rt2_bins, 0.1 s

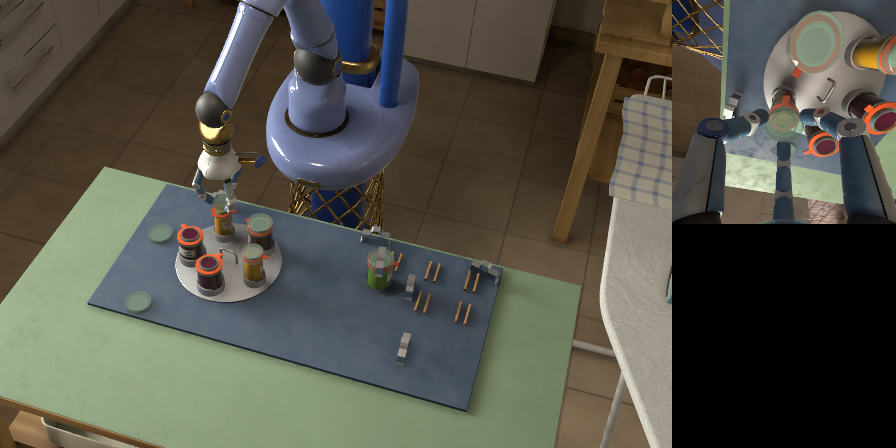R 410 -103 133, 0 1 -100, 97 -24 0, 40, tips 0 -28 146, 25 14 146, -24 13 146. Base. Camera 1719 542 1537, -67 -20 -72, -31 95 3

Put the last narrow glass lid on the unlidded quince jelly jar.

0 128 128 128 128 128 128 209 128 128 128 128 128 128 128 128 128 128 128 128
